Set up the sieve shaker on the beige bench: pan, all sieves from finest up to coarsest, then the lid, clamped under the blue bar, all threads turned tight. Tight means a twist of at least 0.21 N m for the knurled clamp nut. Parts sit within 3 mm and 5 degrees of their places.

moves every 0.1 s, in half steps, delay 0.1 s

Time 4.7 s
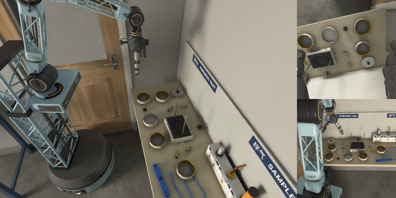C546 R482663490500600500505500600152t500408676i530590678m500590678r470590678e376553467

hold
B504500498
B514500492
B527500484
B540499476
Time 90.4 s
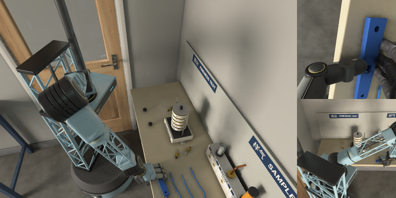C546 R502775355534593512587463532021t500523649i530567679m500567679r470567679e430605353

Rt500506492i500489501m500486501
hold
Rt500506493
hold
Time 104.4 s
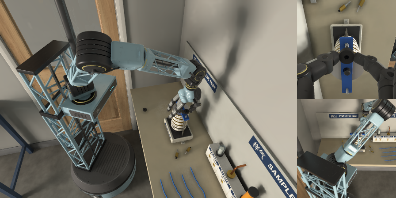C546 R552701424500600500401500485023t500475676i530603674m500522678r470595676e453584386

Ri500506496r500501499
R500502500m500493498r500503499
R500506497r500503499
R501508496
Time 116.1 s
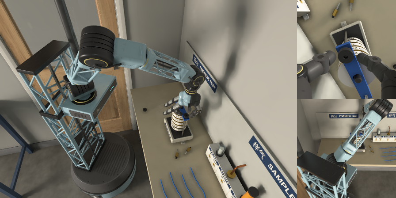C546 R552707422500600500403500523039t500468676i530621660m500530678r470625657e455582390

Rt500507500m500493500
Rt500510500m500490500
Rt500502500m500497499
Rt500506498i500496503m500491497r500496504
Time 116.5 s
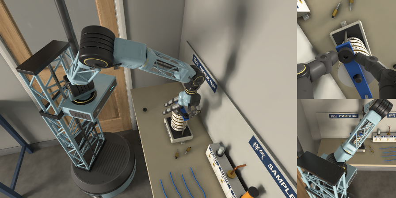C546 R552707422500600500403500523026t500474676i530624657m500523678r470625657e455581391

Rt500510496i500493506m500485494r500493506
Rt500513495i500493506m500481493r500493506
Ri500492506r500492506
R500498500500514500500t500513496i500492506m500482493r500492506
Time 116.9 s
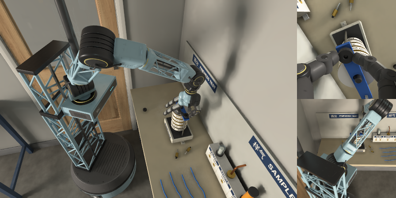C546 R552707422500600500403500523022t500475675i530618662m500520677r470618662e455582391

R500498500500536500500i500492506r500492506
R500498500500560500500i500492505r500492505
R500498500500582500500t500513496i500492505r500492505
R500498500498594499500i500492505r500493504
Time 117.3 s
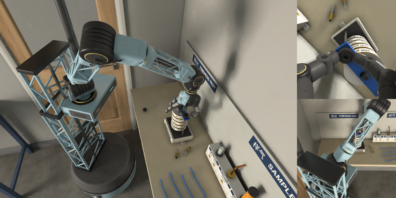C546 R552707422500600501415500552022t500475675i530608669m500520677r470609669e456579394

R499500502498598499500i500492505r500492504
R497498500500596500500
R497498500500596500500i500496502r500494503
R497500500500598500500r500494503
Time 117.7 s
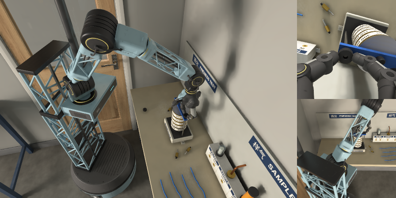C546 R552707422501600500469500595022t500474675i530600675m500520676r470600674e457574404

R497498500500598500500
R497500500500596503500i500499500
R497500500500596503500
R497498500500598500500i500498501
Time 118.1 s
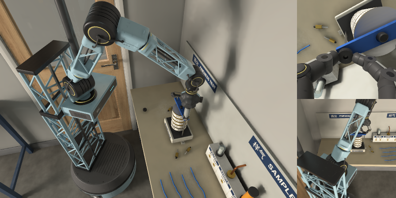C546 R552707422500600500538500593022t500475675i530598675m500520676r470595676e458571413

R496498502500598500500i500497501r500499500e504490534
R498498503500596500500
R498500503500596500500
R498498503500596500500
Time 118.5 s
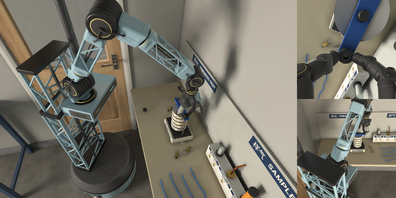C546 R552707421500600500589499545022t500475675i530595676m500520677r470594676e459569421

R498498503499596502500
R499500504499598502500
R499498504500598500500
R500498503500596500500
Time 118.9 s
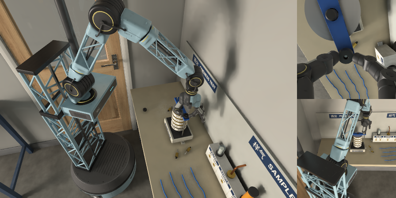C546 R552707421500600500597500476022t500475675i530595676m500520677r470594676e461567429

R500500503500596500500
R502498504500596500500
R502498504500596500500
R502500504500596500500
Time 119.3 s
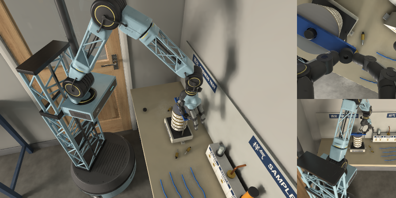C546 R552707421500600500551500414022t500475675i530595676m500520677r470594676e462567437

R502498504500598500500e506500528
R502498504500598500500
R503498502500596500500
R503498502500596500500
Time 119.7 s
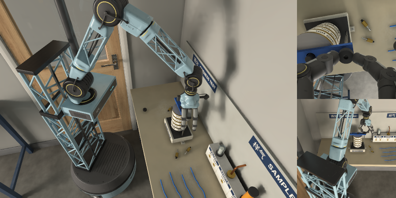C546 R551707421500600501492501400022t500475675i530595676m500520677r470594676e463567442

R502498501498596499500
R503498500497598500500
R503498500500598500500
R503498500500596500500
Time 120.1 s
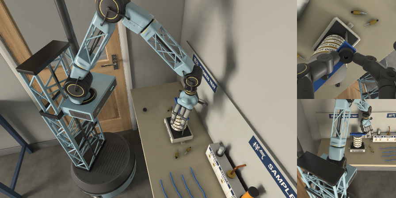C546 R551707422500600500423500436022t500475675i530595676m500521677r470594676e465567451

R501498498500596500500
R501498498500596500500
R501498498500590500500e508506529
R501498498499558502500
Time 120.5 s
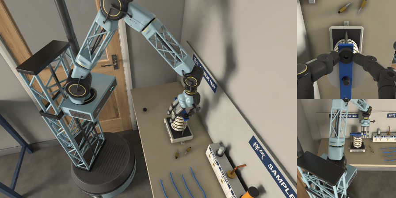C546 R552707422500600501400500492022t500475675i530595676m500521677r470594676e466568457

R500498497499522502500
R500498497
hold
R498500499500500500500
hold
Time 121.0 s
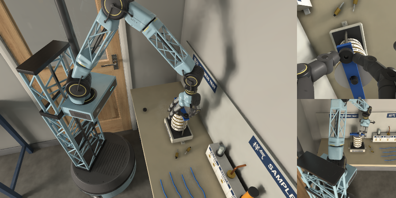C546 R552707422500600500400500510022t500475675i530595676m500521677r470594676e467569459

hold
hold
R500500500500500500500
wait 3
Rt500512496
R500498497500498500500t500506498m500491497
Rt500499500m500500501
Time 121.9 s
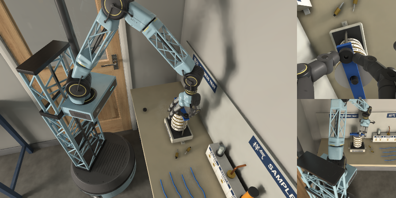C546 R552707422500600501401500510022t500475675i530595676m500521677r470594676e467569459

R500498497498494499500m500501500
R500498497498490499500t500499500
R498500499500472500500t500499500m500500499
R498500499500454500500t500499500m500501500
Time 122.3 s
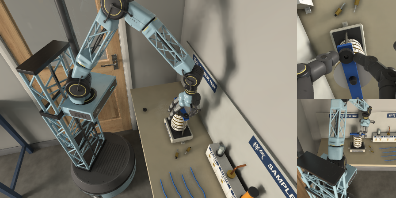C546 R552707422500600500400500500026t500473676i530595676m500523677r470594676e467569458

R498500499500430500500t500495500i500504498m500505500r500504498
R498500499500412500500t500494500i500516492m500507500r500515492
R501500498502404501500t500494500i500517491m500506500r500517491
R501498498502404501500t500497500i500516490m500503501r500516490
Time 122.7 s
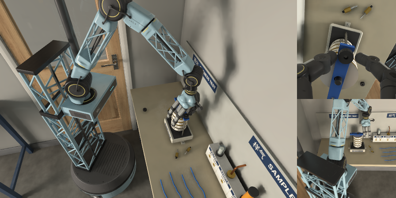C546 R551707422500600500412500452035t500469676i530604672m500528677r470602672e466568454

R500498500501404498500t500499500i500513491r500515490
R500500500501404498500t500501500i500512490r500513491
R498500499500404500500i500510492r500510493
R501502498500404500500r500505496
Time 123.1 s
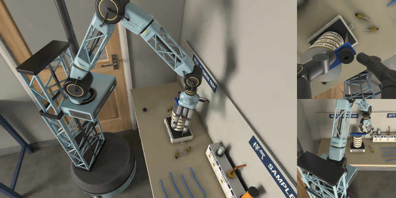C546 R552707421500600500473500404039t500468676i530621660m500530678r470622659e464567446

R500500500500404500500r500502498
R500500500502404501500
R500500500502404501500
R501500498500404500500r500503497
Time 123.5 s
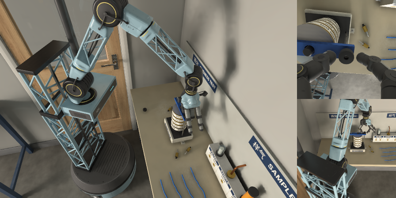C546 R552707422500600500533500406038t500468676i530625657m500530678r470622659e463567441

R500500500501406498500
R502500501500406500500e491502460
R500500500502404501500
R500500500502404501500
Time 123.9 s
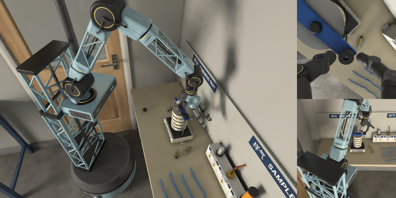C546 R552707422500600500586500449038t500468676i530625657m500530678r470622659e461567434

R500500500500404500500
R500500503501404498500
R499498502500404500500
R498498499500404500500
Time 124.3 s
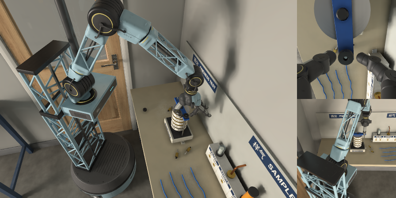C546 R552707422500600500598500517038t500468676i530625657m500530678r470622659e460568426

R500500500502404501500
R500502500502404501500
R500502500500404500500
R499500502500404500500
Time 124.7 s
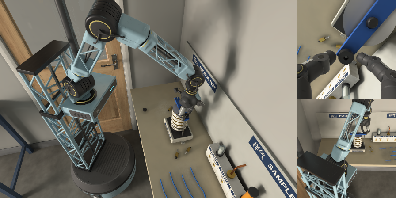C546 R552707422500600500564500577038t500468676i530625657m500530678r470622659e459569419

R499498502500404500500
R500500500502406501500
R498500499502404501500
R498500499501402498500e491518450
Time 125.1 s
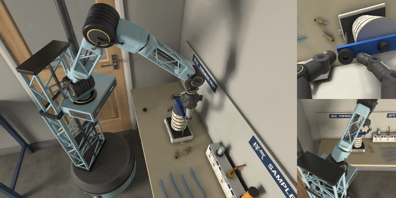C546 R552707422500600500499500600038t500468676i530625657m500530678r470622659e458572411

R498500499501400498500
R498500499500400500500
R500502500500400500500
R500502500500402500500
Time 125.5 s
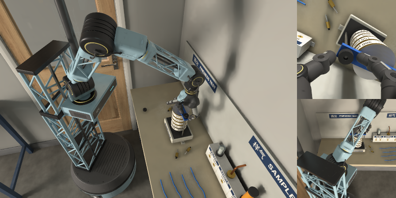C546 R552707422500600500432500574038t500468676i530625657m500530678r470622659e456576401

R498500499500404500500
R500500500500428500500
R499500502500466500500
R500500500
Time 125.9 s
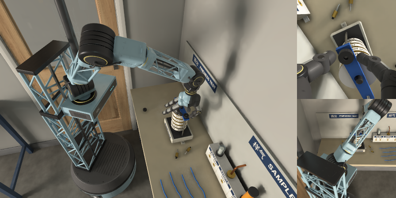C546 R552707422500600500403500523038t500468676i530625657m500530678r470622659e455580392

hold
Rm500499500r500502498
Rt500503500m500496500
Rt500507500m500495500
Rt500510500m500495500
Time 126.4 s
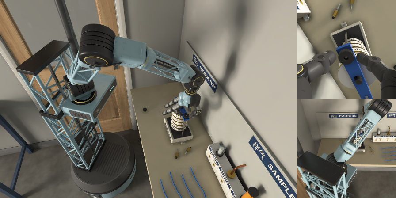C546 R552707422500600500403500523035t500469676i530625657m500528678r470622660e455581392

Rt500504500m500495500
Rm500495500
Rt500501499m500498499
Rt500508498i500498502m500490497r500501499
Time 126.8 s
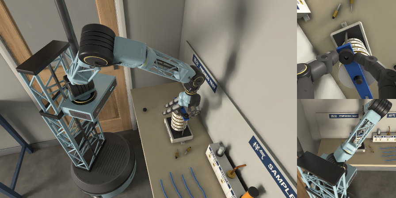C546 R552707422500600500403500523026t500474676i530625657m500523678r470621660e455581392

Rt500513496i500494505m500483493r500497502
Rt500515495i500491508m500480492r500493505
Rt500515495i500491507m500479492r500492506
R499500502500514500500i500492506r500495504
R499498502500536500500i500492506r500498501
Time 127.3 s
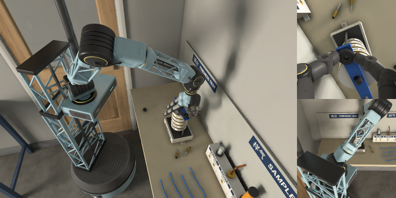C546 R552707422500600500403500523022t500475675i530617664m500521677r470611668e455581392

R499498502500562500500i500492505
R499500502500582500500i500492505m500480492
R500498503500594500500e505480539
R500498503500596500500i500494503r500504497
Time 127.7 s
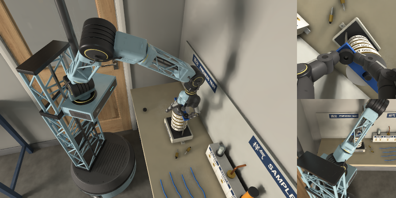C546 R552707422500600500420500559022t500475676i530607670m500521677r470604673e456577398

R500500503500596500500
R500498503500598500500i500495503r500505497
R500498503500598500500i500494503
R502498501500596500500
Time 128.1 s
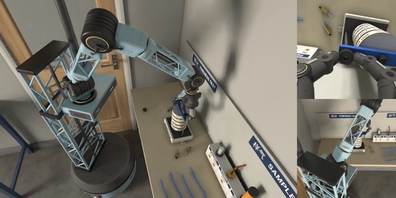C546 R552707422500600500486500599022t500475676i530601674m500521677r470604673e457572409

R502498501500596500500
R502498501500598500500
R502498501500598500500t500515495i500498501
R502498501500596500500
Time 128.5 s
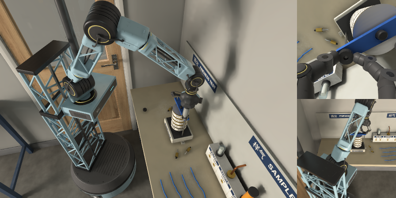C546 R552707422500600500546500589022t500475676i530597676m500521677r470608671e458570415

R502498501500596500500
R500498500500596500500
R500498500500596500500
R500498500499596502500
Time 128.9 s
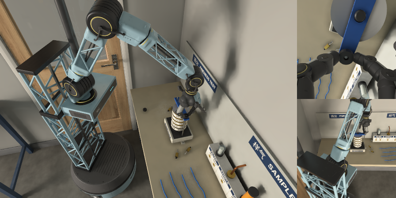C546 R552707422500600501593500537022t500476676i530595676m500521677r470608670e460568423

R500498500499598502500
R500498500498598499500e505496529
R500498500498596499500
R500498500500596500500
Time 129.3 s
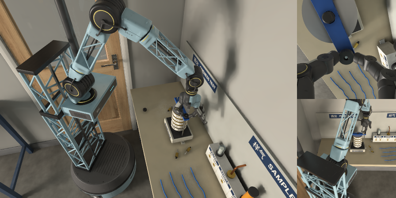C546 R552707422500600500595500468022t500476676i530595676m500521677r470608670e461567431

R500498500500598500500
R500498500500598500500
R500498500500596500500
R500498500500596500500
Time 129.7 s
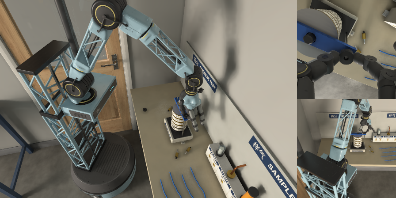C546 R552708422500600501551500414022t500476676i530595676m500521678r470608670e462567437

R498498499499596502500
R498498499499596502500
R498498499500596500500
R497498500498598499500
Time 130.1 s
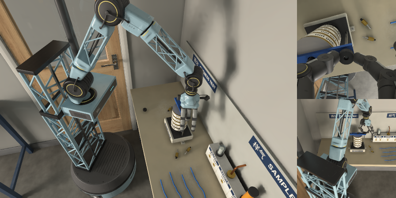C546 R552708422500600501483501401022t500476676i530595676m500521678r470608670e464567444

R497498500499598502500
R497498500499596502500
R499498502500596500500
R497498500498596499500e505502529
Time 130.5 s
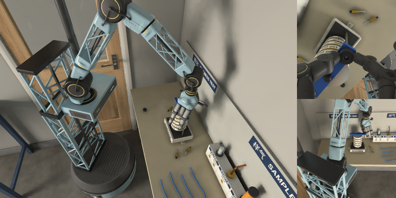C546 R552708422500600500418500443022t500476676i530595676m500521678r470608670e466568454

R499498502500598500500
R499498502500590500500
R499498502500558500500
hold
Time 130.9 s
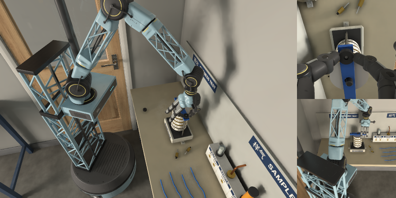C546 R552708422500600501400500500022t500476676i530595676m500521678r470608670e467569458

hold
hold
Rt500508498m500490497
Rt500501500m500499500
R497496500500496500500t500499500m500501500
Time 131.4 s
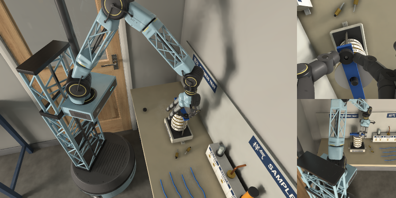C546 R552708422500600500400500510023t500475676i530595676m500522678r470608670e467569459

R497496500500490500500
R500498500500472500500t500499499m500501499
R500498500499452502500
R500500497500430500500t500496499i500502499m500505500r500501499
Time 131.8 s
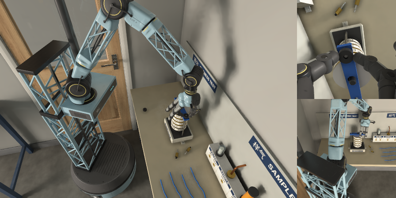C546 R552707422500600500400500495027t500473676i530595676m500523678r470608670e467568458

R498500499500412500500t500494500i500515491m500506501r500508494
R500500497500404500500t500493500i500520488r500511492
R501498498500404500500t500497500i500520487r500511492
R500500500502404501500i500515490m500502500r500507495
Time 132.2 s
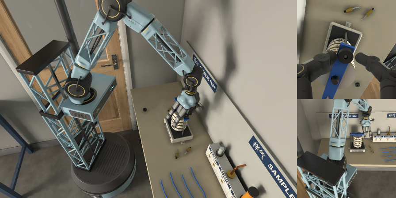C546 R551707422500600500417500444036t500469676i530606670m500528678r470611669e465567453

R500500500502404501500t500501500i500511492r500505496
R500500500501404498500i500507494r500505495
R501500498501404498500r500506495
R500500500500404500500i500502498r500505496
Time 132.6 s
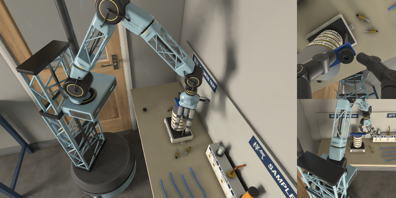C546 R552707422500600500473500404039t500468676i530623659m500530678r470619662e464567446

R500500500502404501500i500503497
R500500500502404501500i500503497r500504496
R500500500500404500500i500505496
R502500501500404500500e491502463
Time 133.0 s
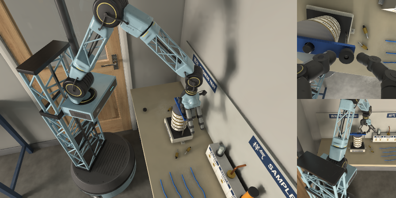C546 R552707421500600500549500413039t500468676i530620661m500530678r470622660e462567438

R500500503500406500500i500505496r500505496
R498500499503406500500i500504496
R500500500503404500500i500502498r500504496
R500500500500404500500r500501499
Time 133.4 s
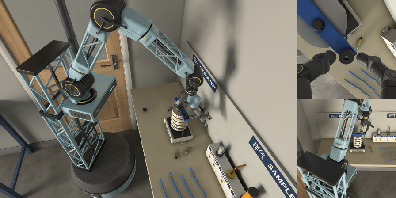C546 R552707422500600500590500457039t500468676i530624658m500530678r470624658e461567432

R500500500500404500500
R499498502500404500500
R500498500500404500500
R500500500500404500500
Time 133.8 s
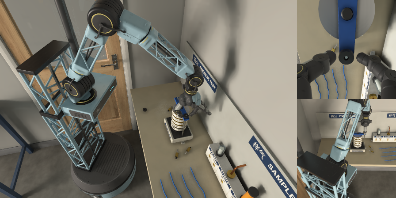C546 R552707422500600500597500526039t500468676i530625657m500530678r470625656e460568425

R500502500502404501500
R499502502502404501500
R500500500500404500500
R499498502500404500500e492512455
